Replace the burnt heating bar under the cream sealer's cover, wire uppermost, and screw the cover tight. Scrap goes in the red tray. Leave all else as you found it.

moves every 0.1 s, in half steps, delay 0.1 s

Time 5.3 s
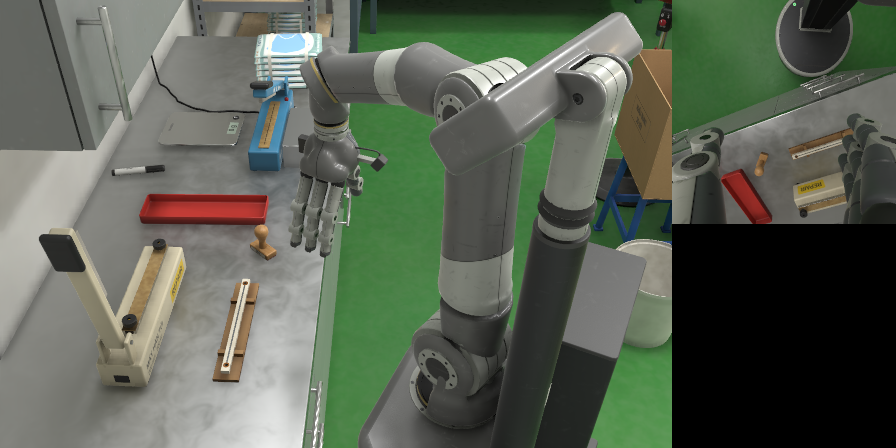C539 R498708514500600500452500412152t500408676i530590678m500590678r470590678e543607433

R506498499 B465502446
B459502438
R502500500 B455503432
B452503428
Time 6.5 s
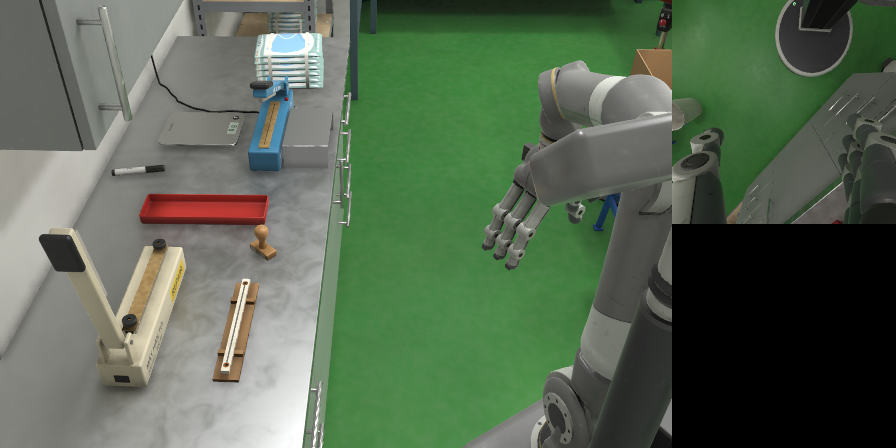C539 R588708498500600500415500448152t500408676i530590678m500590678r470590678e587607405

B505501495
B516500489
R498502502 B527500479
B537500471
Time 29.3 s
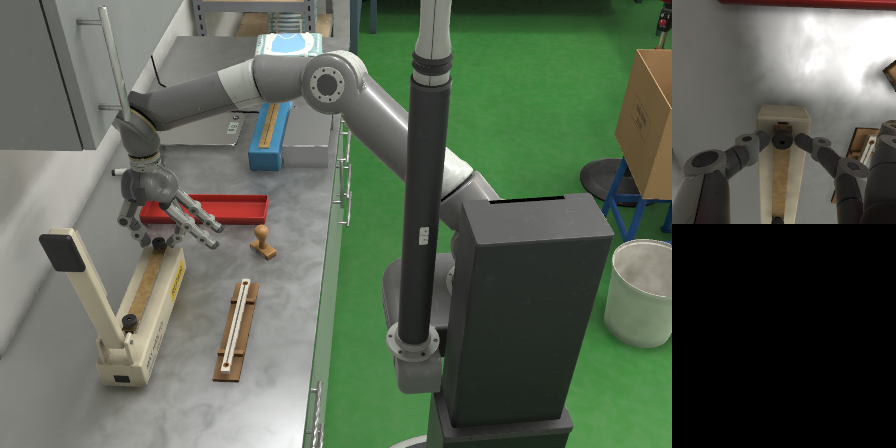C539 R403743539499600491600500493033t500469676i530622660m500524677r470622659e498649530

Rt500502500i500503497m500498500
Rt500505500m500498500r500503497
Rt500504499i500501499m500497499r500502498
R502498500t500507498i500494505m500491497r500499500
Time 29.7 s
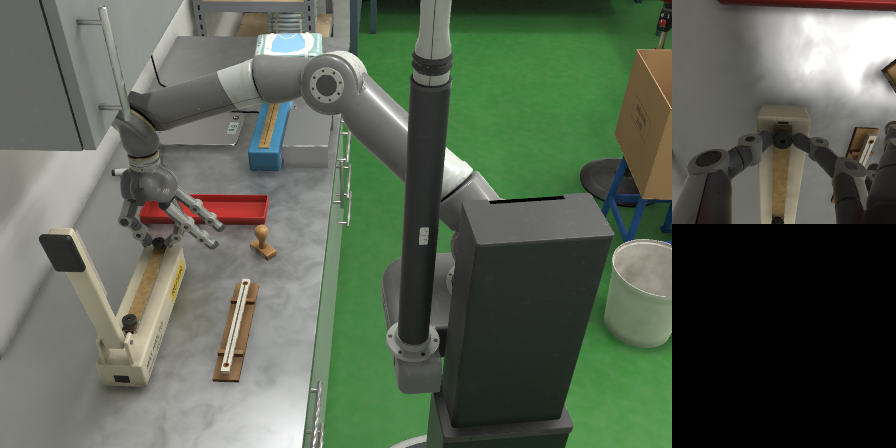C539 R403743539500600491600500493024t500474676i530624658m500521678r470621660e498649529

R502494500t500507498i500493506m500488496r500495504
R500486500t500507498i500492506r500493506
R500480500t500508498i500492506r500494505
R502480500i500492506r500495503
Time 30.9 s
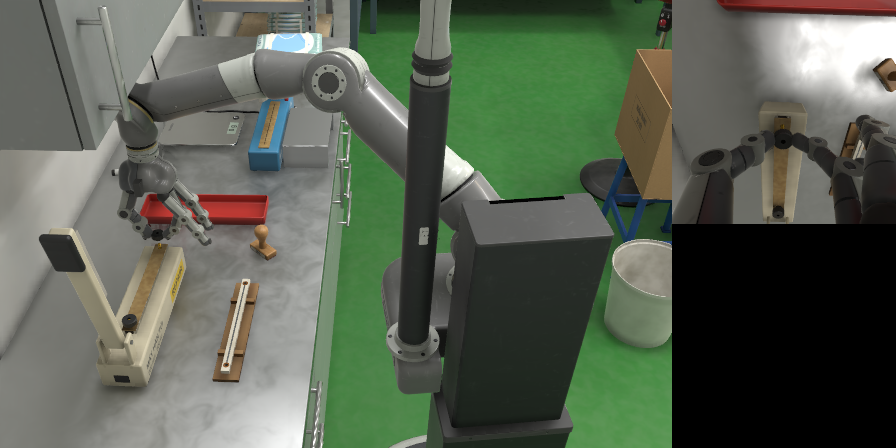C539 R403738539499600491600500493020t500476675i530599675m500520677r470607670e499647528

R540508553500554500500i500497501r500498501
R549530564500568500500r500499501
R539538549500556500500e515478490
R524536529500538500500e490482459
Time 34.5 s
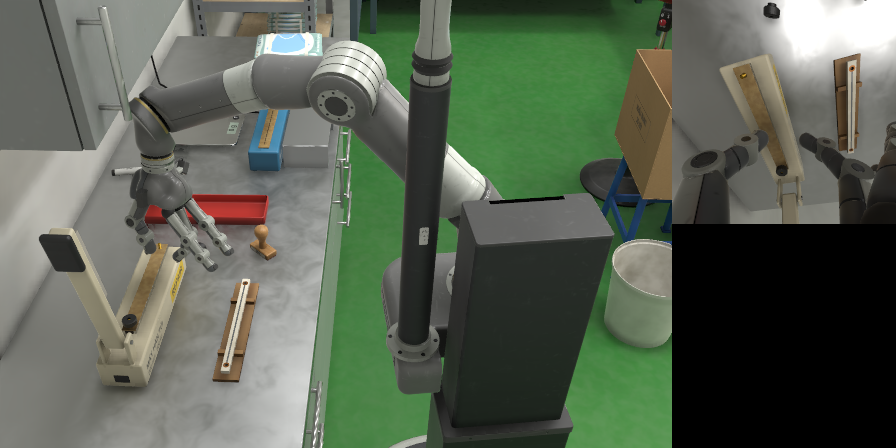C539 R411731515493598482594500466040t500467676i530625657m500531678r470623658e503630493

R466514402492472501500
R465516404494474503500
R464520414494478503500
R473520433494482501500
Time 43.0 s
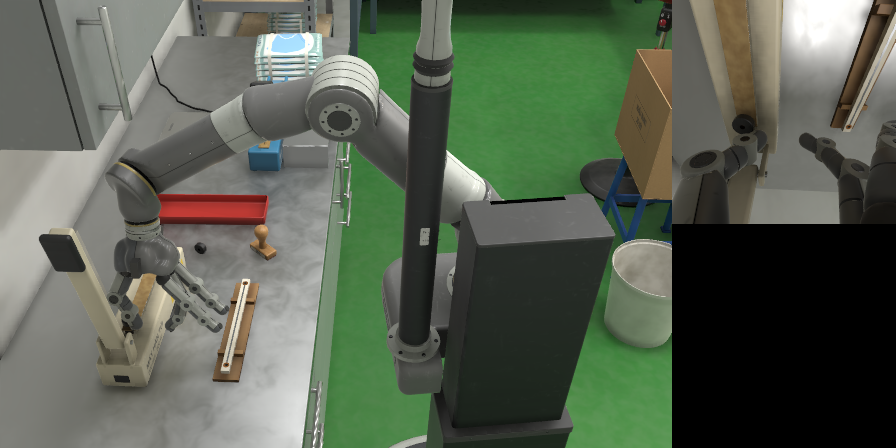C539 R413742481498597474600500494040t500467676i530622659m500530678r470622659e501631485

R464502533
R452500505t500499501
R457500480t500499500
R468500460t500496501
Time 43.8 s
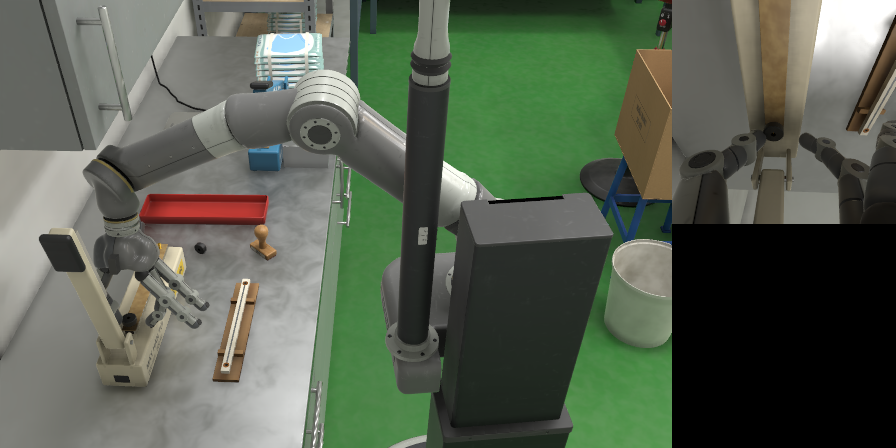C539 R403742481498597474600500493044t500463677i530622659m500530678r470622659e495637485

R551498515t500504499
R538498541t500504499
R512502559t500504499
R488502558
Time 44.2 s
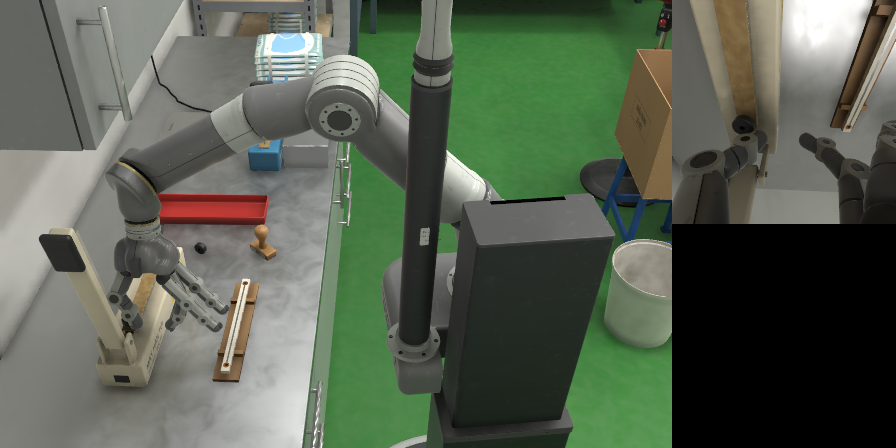C539 R412742480498597474600500494041t500466676i530622659m500530678r470622659e501631485

R464500533
R452500505t500499500
R457500480t500498500
R466500460t500496501
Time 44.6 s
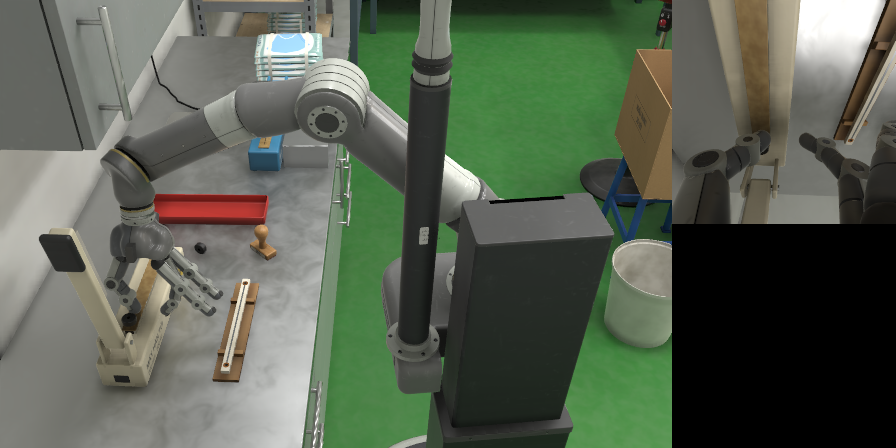C539 R407742490499597474600500493036t500471675i530622659m500530678r470622659e496636489

R491502447t500495501
R516502443t500497501
R541500458
R554500480t500504500
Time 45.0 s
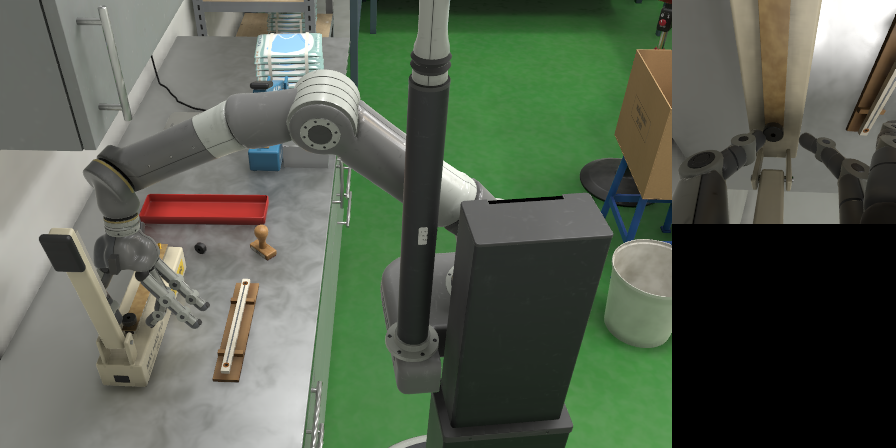C539 R403742481498597474600500493044t500463676i530622659m500530678r470622659e495637485

R552500513t500505500
R538500541t500506500
R514500559t500505499
R488502560
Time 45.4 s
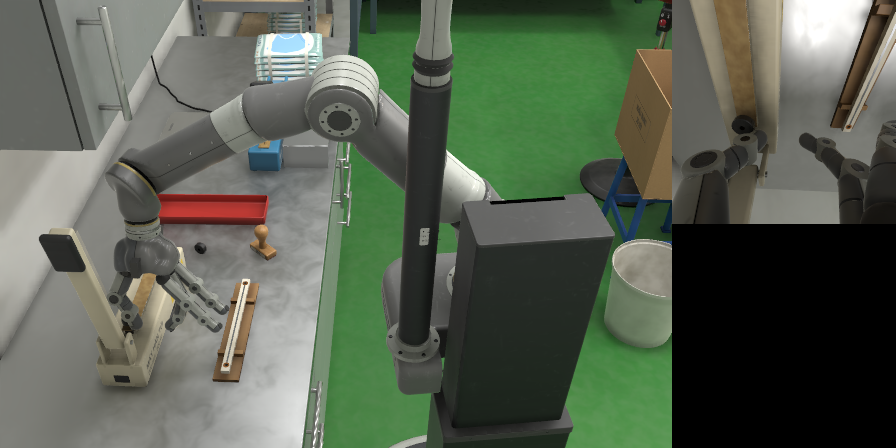C539 R413742481498596474600500494040t500467676i530622659m500530678r470622659e501631485

R464502535
R452500505t500499500
R457500480t500498500
R467500462t500496501
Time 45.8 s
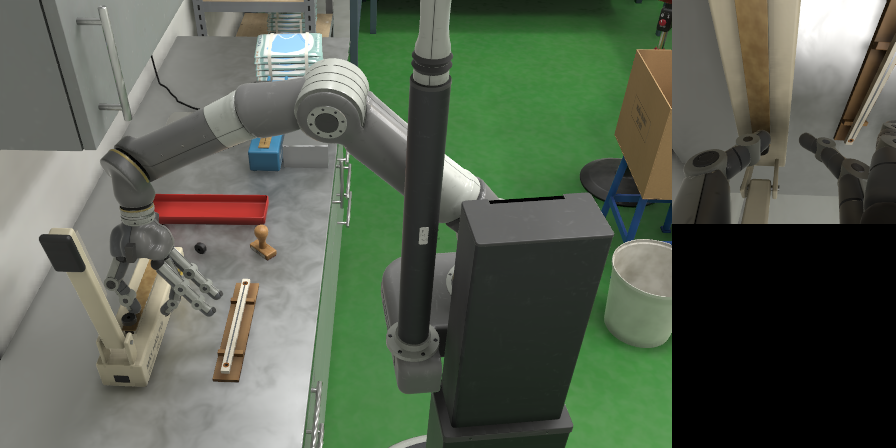C539 R407742490499597474600500493036t500471675i530622659m500530678r470622659e496636489

R483500464t500495501
hold
hold
hold
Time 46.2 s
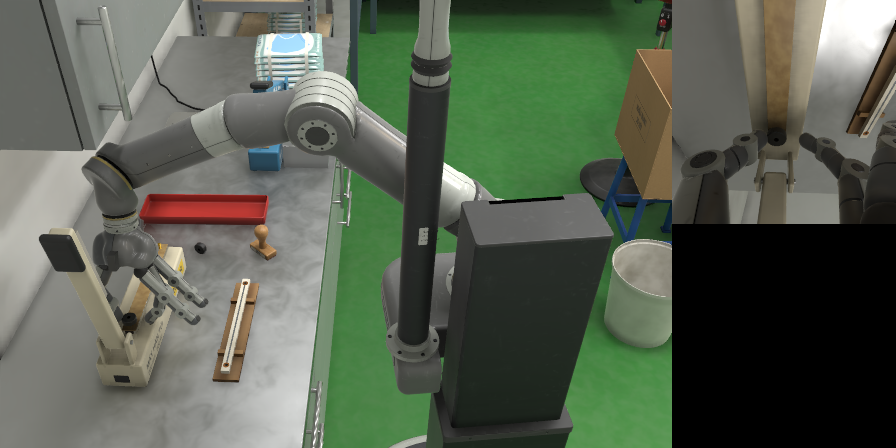C539 R402742485499597474600500493041t500466676i530622659m500530678r470622659e493639487

Rt500501500
Rt500502500
hold
R502500498t500503500
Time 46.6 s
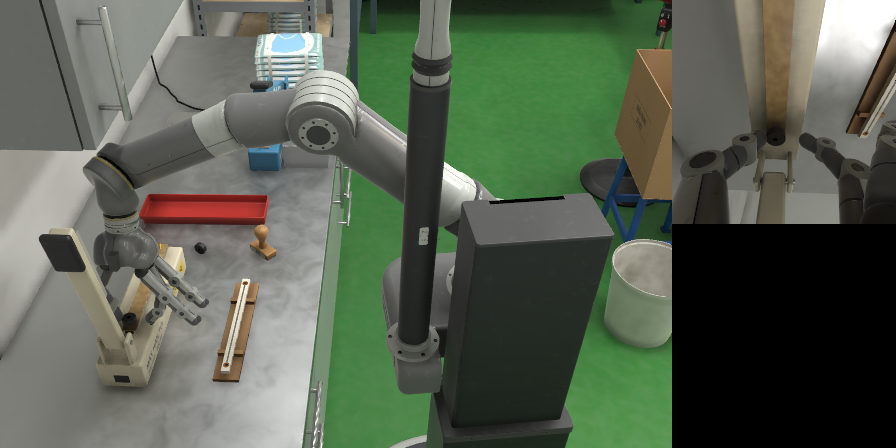C539 R402742485498597474600500493042t500465676i530622659m500530678r470622659e493639487

R509500481
R519498463t500504499
R540500464
R552500483t500505499
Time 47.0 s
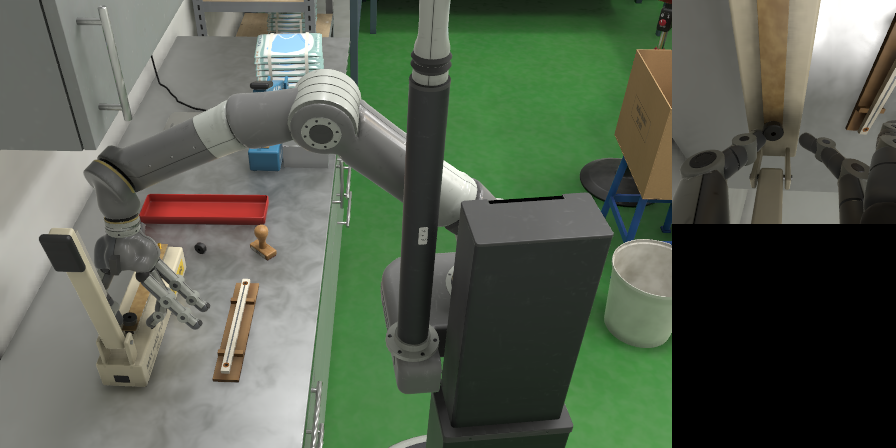C539 R403742482498596474600500493043t500464677i530622659m500530678r470622659e495637485

R547498516t500504499
R534498540t500501500
R509500551t500499500
R485500553
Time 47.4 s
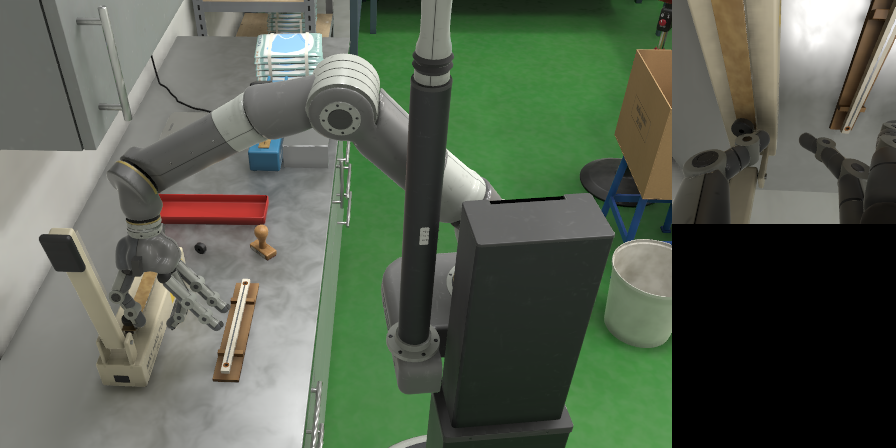C539 R413742482498597474600500493038t500469675i530622659m500530678r470622659e501631485

R464500531
R450500507
R457502480
R467502464502500500500
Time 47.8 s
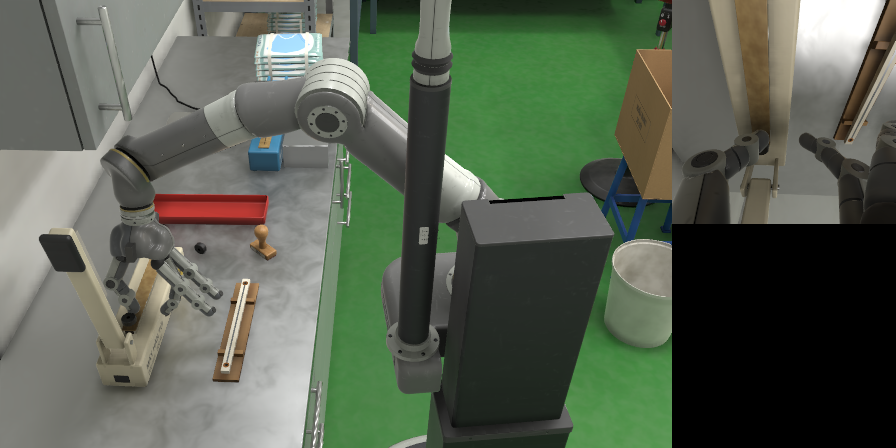C539 R406742490498597474600500493039t500468676i530622659m500530678r470622659e496636488

R475502467514500500500t500499500
R479504481526500500500i500502498m500497500r500503498
R487502492524500501500m500489500
R496498499516500500500t500503500m500496499r500501499
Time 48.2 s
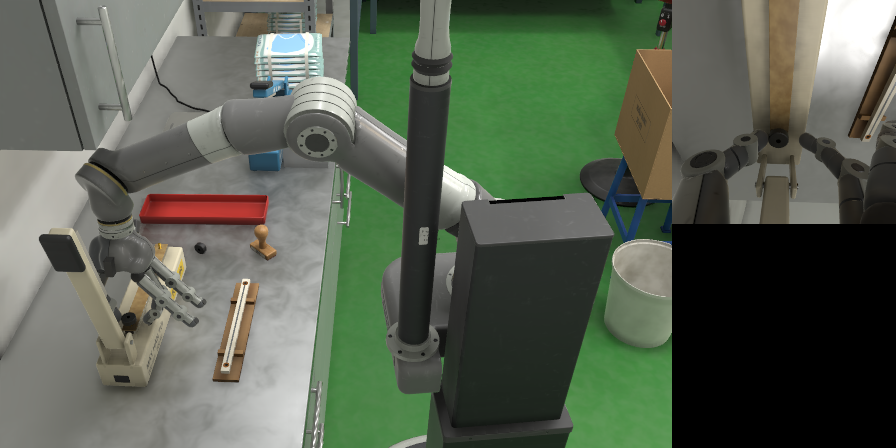C539 R400743484499599484600500493040t500467676i530622659m500530678r470623659e492640482

R500498502t500502500i500503497m500498500r500501499
Rt500510500m500496500
Rt500501500i500503497m500496500
Rt500502500i500504496m500498500
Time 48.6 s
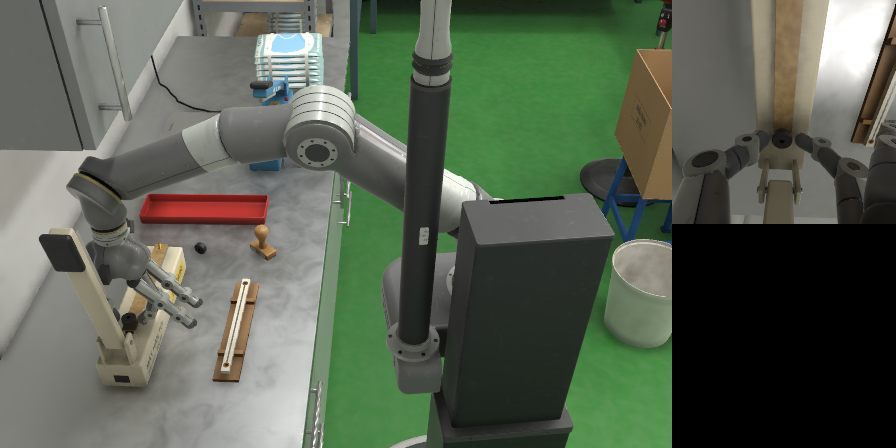C539 R399743484499600491600500493032t500470676i530621660m500525678r470624657e492640479

Rt500505500i500504496m500497500
Rt500505500
R500498500m500498500
R502494500t500501500
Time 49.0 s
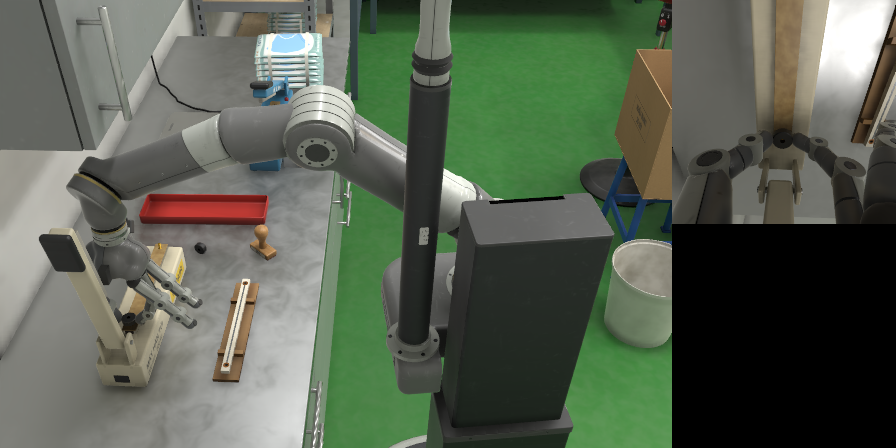C539 R399743484499600491600500493023t500474676i530620661m500521678r470624657e492640479

R502488500t500503499i500503497m500493498r500498502
R502482500t500506498i500499501m500488496r500493506
R500478500t500508497i500495504m500486495
R500478500i500493505m500488495r500492506
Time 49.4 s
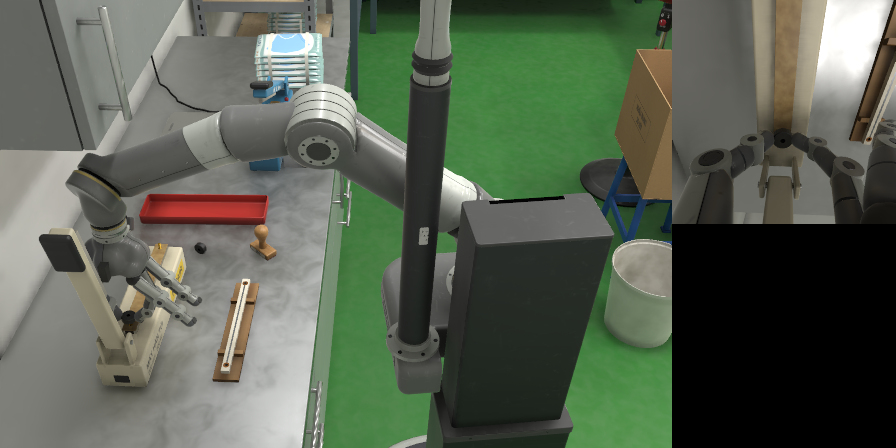C539 R400741484499600491600500493022t500475676i530620662m500520678r470624658e493640479

R500486500t500509497i500492506m500487495r500492506
Ri500492505r500492506
Ri500492505r500492505
Rr500492505
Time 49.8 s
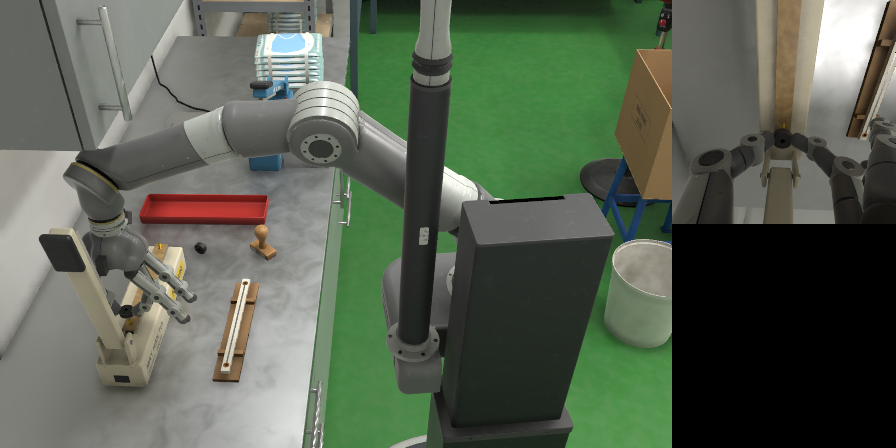C539 R399737484499600491600500493020t500475676i530611668m500519678r470613666e494639479

R502500502500498500500i500493504r500492505
R510496511500490500500i500494503r500492505
R517492522500478500500i500494503r500492504
R534490540500458500500
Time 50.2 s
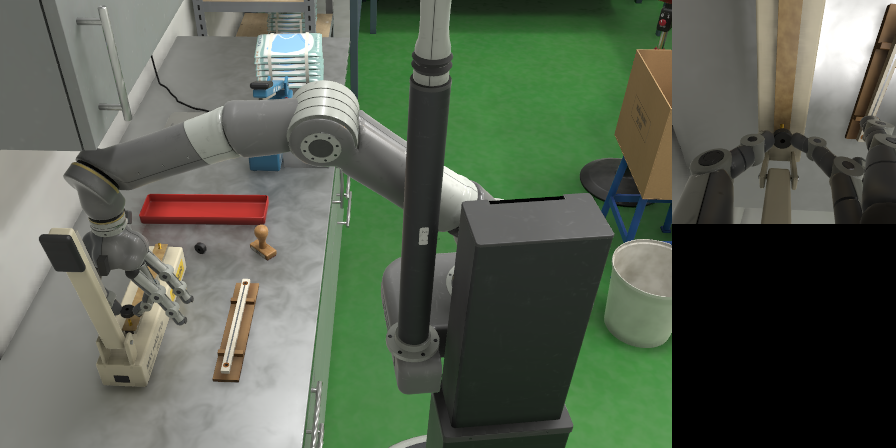C539 R400737484499600491600500495020t500475676i530604672m500519678r470605672e494638479

R548492558500438500500i500495502
R560502568500424500500r500496501
R564514572500418500500
R564528570500418498500i500497501r500497501
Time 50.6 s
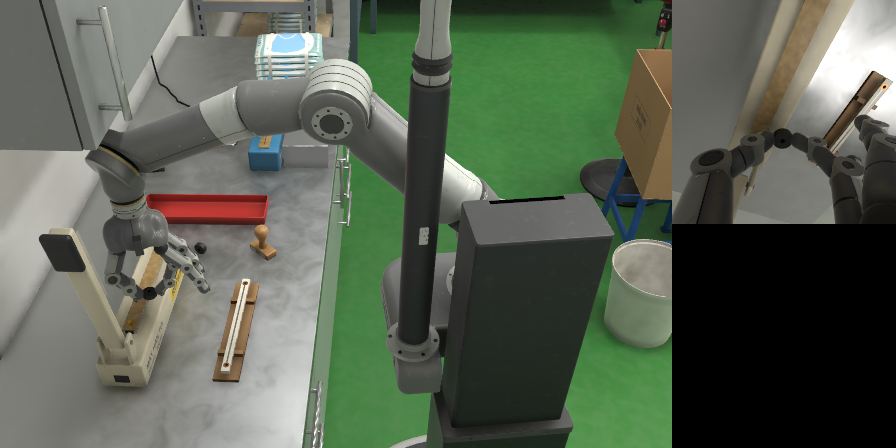C539 R410736497503600492592501539020t500475676i530597675m500519678r470597675e499633487

R562538566500420498500
R557556559500426500500
R549568550502434500500
R535570534502456500500
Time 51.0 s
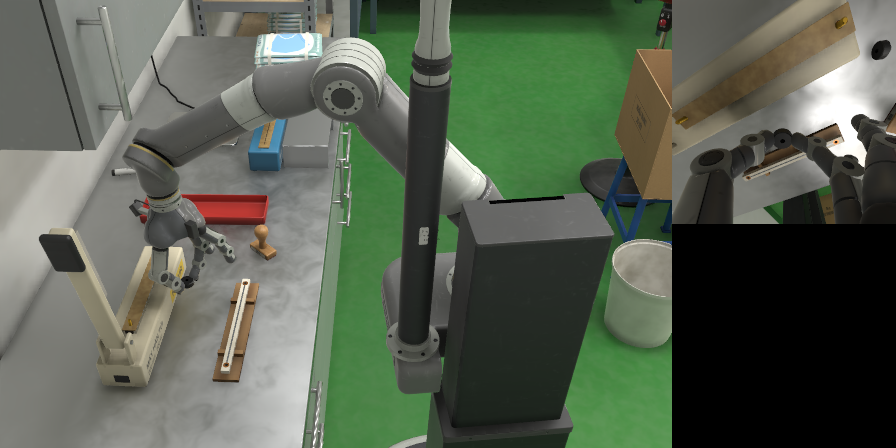C539 R424745511507600495553501585020t500475676i530594676m500519678r470594676e504629496

R519566518500476500500
R507552507500490500500
R502536502t500507498m500490497
R500524500t500503499m500496499
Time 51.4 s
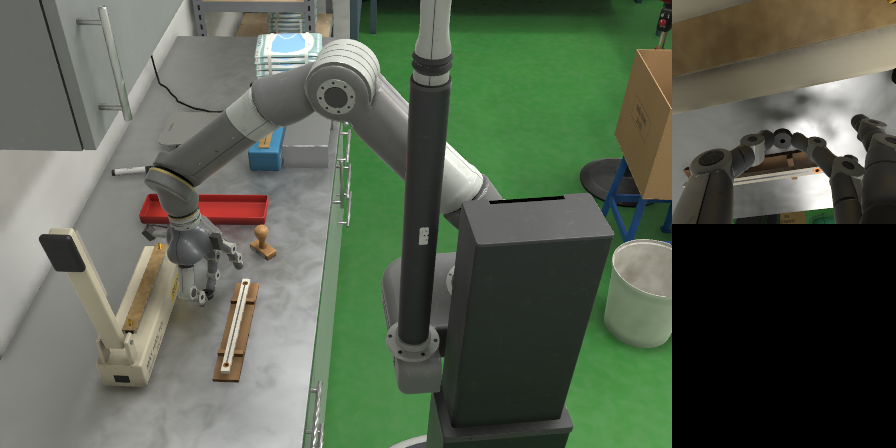C539 R429760516508600497532500595020t500476676i530594676m500519678r470594676e501632500

R500516500t500499500m500501500
R500506500t500498500m500502500
Rt500496500m500503500
R502500500t500495500m500504500
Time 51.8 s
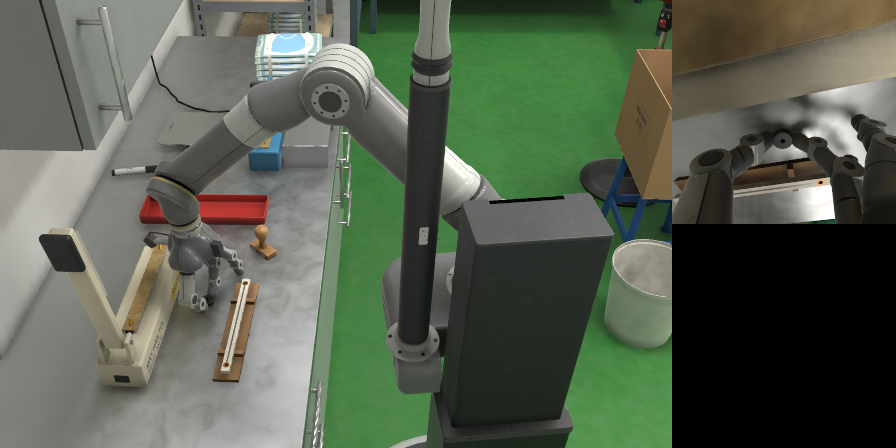C539 R429763516508600497532500595023t500474676i530594676m500521678r470594676e499634500

Rt500492500i500513493m500509500r500513493
Rt500494500i500520489r500517491
Rt500495500r500522488
Rt500498500i500515490r500518488
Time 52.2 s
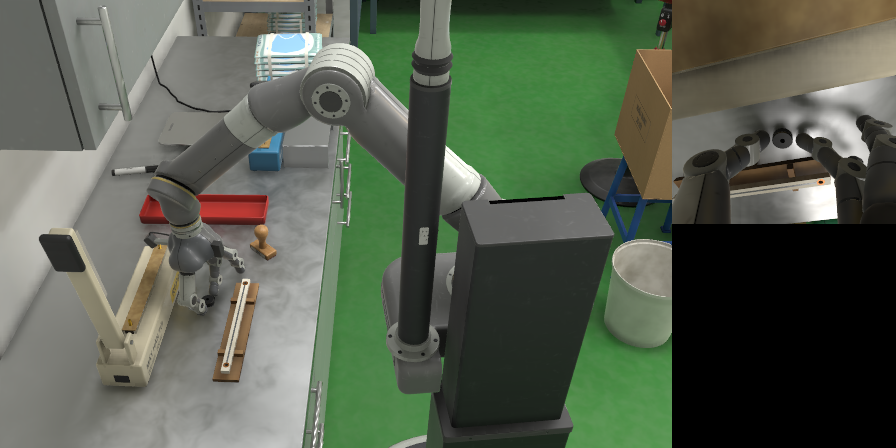C539 R429763516508600497532500595036t500468676i530604671m500527678r470603672e499634500

R500492500t500501500i500512491r500513490
R500482500t500501500i500510492m500501500r500505495
R500468500i500507494r500505496
R502456500
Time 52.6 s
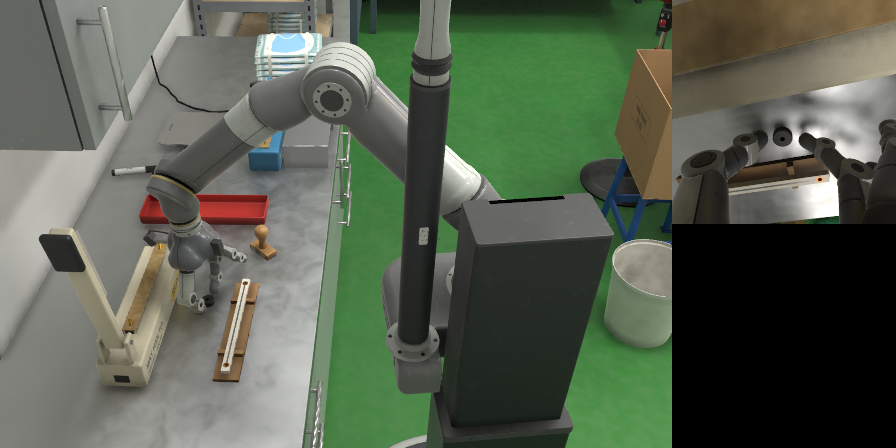C539 R429762516508600497532500595040t500467676i530621660m500530678r470618663e500633500

R500456500
R500462500i500501499r500505496
R500478500
hold
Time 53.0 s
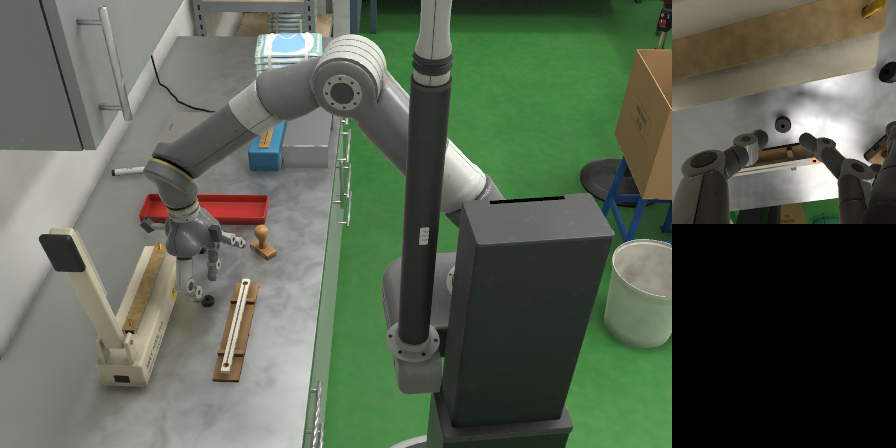C539 R429753516508600497532500595040t500467676i530624657m500530678r470622659e504630499

hold
hold
Rt500498501m500502501
Rt500485505m500515504
Rt500463506m500537505
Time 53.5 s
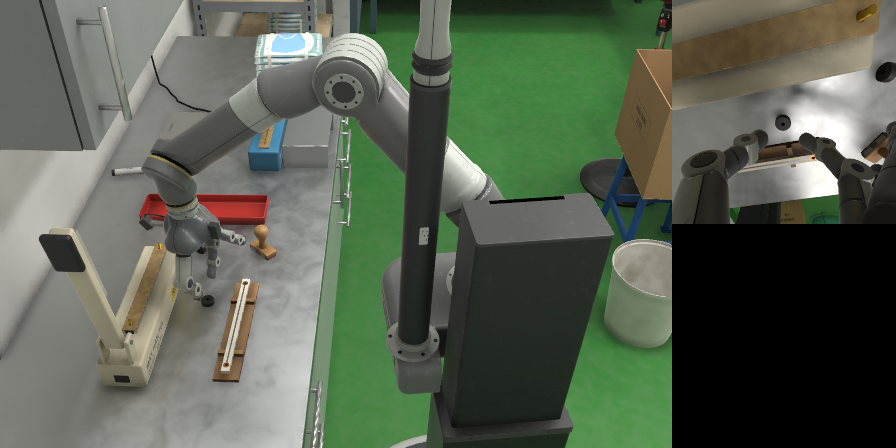C539 R429752516508600497532500595040t500467676i530624657m500530678r470623659e504629499

Rt500449501m500551500
Rt500454497m500546496
hold
Rt500483495
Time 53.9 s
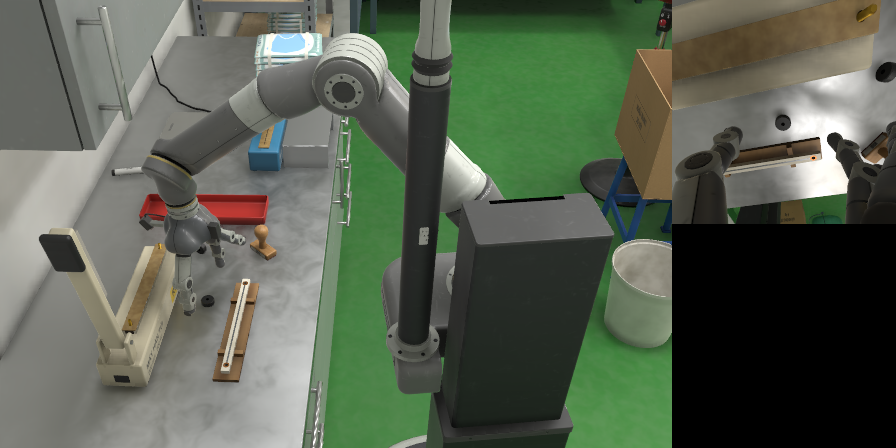C539 R429752516508600497532500595131t500424681i530624657m500578682r470623659e504629499

Rt500492497
hold
R498490502500506500500t500505499m500493500
R493468505500518500500t500511499m500489499
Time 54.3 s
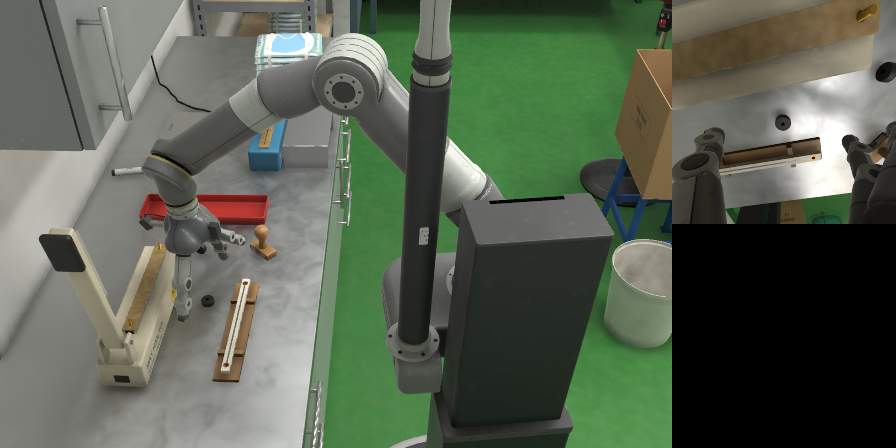C539 R429752516508600497532500595152t500409677i530624657m500590678r470623659e504629499

R487450506500532502500m500489499
R478444505502544502500t500510499m500490499
R473448506502552502500t500508500m500488500
R467458507503556504500t500508500m500487500
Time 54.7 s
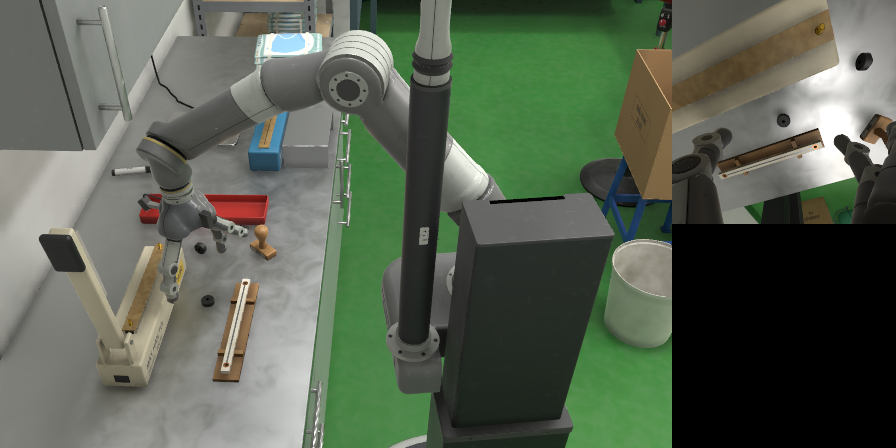C539 R426742517506600496553500585134t500420676i530624657m500577678r470623659e506628497

R464468505503556504500t500507500m500487500
R462478503502556502500t500507499m500488500
R460488501504556501500t500507499m500487500
R456500500504556501500t500507499m500487500
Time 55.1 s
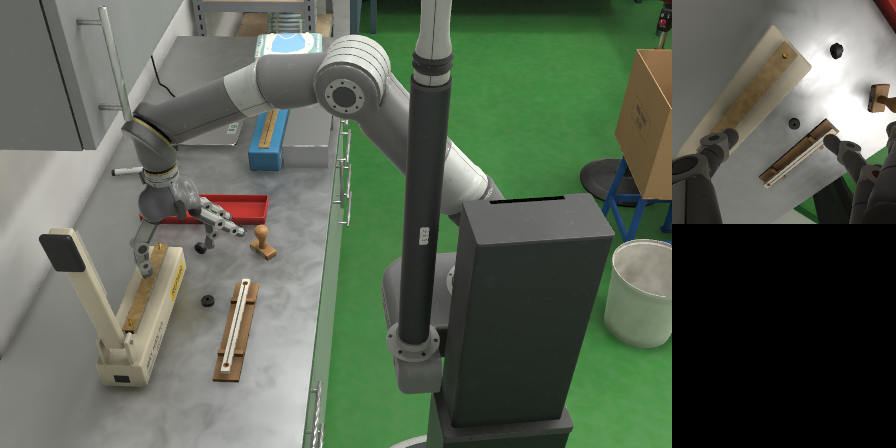C539 R418735518503600496584500554110t500428676i530624657m500562678r470623659e504629495

R453508498504558501500t500508500m500488499
R451518497504558501500t500509500m500488493
R455524494504550501500t500510500m500488488
R465522497502536502500t500510500m500487484
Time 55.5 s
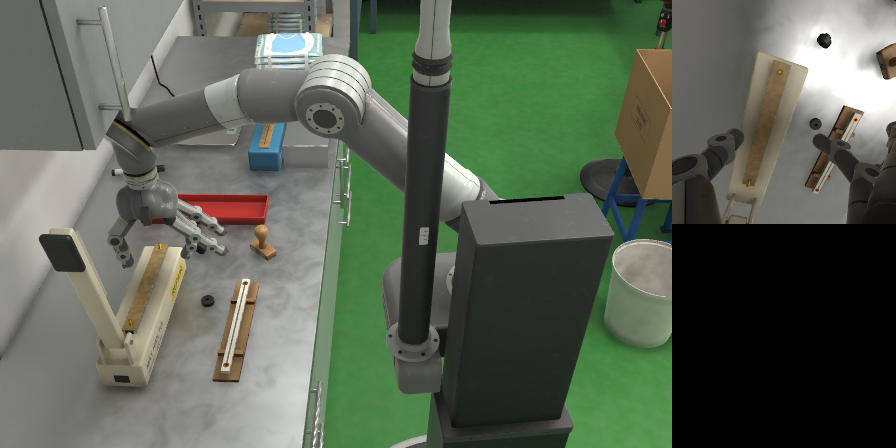C539 R407736518501600498599499513087t500436676i530624657m500547676r470623659e496636491

R478514499502522502500t500510500m500489488
R492506499t500510499m500489493
Rt500512493m500496498
Rt500512489m500494500
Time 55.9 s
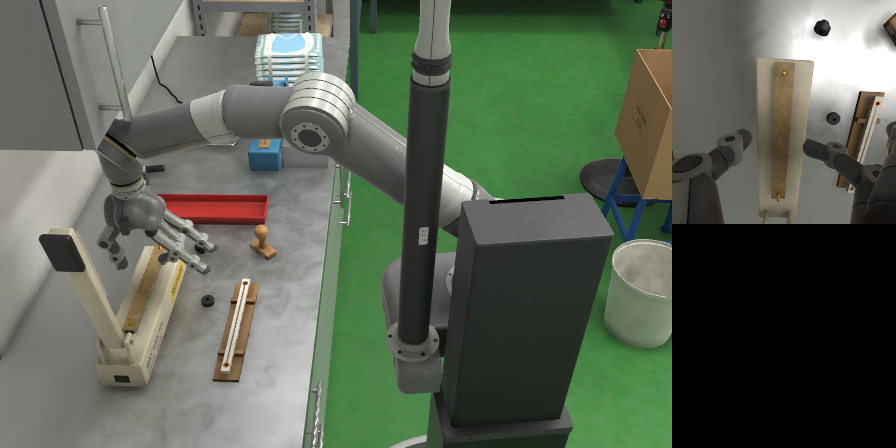C539 R402740518501600500600499493061t500447676i530624657m500532661r470623659e492641490

Rt500512485m500497500
Rt500513487m500497500
Rt500510492
Rt500508496
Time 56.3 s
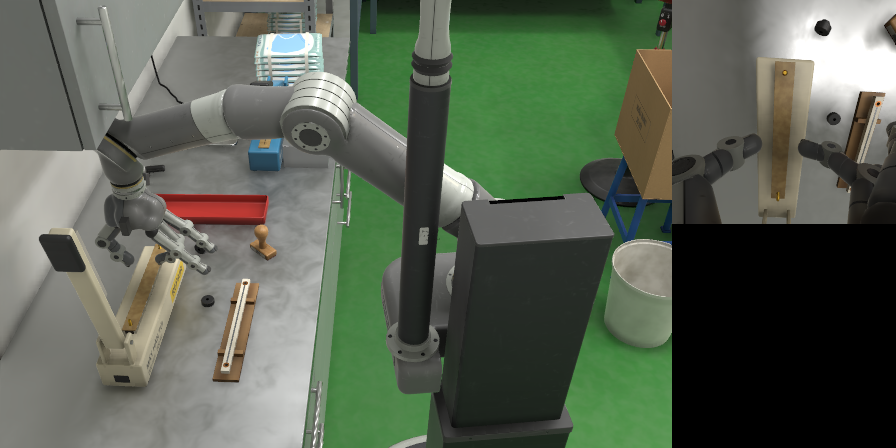C539 R402740518500600500600500494043t500461664i530624657m500527660r470623659e492641489

Rt500504500
Rt500494504i500499502m500496499r500501499
R499502496t500502501i500501500m500499500r500502498
R500510482
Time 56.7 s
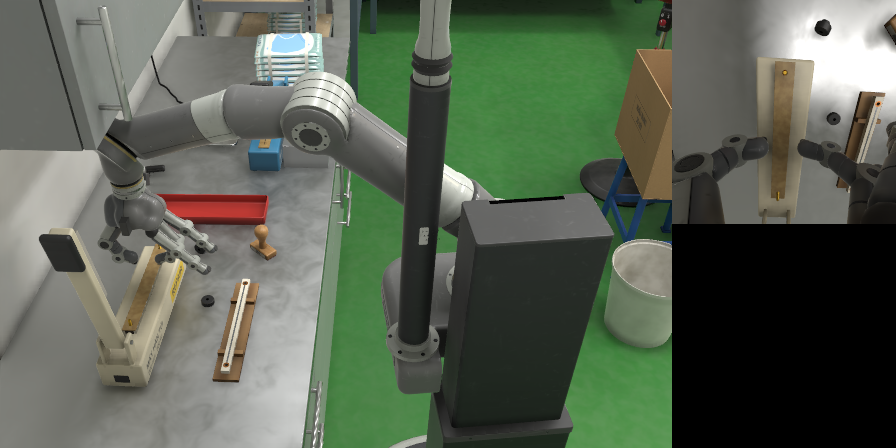C539 R402740518500600500600500494033t500470658i530624657m500526660r470623659e492641490

R498520470m500502500r500503497
R498532472
R500536482m500501500
R501532492r500504496
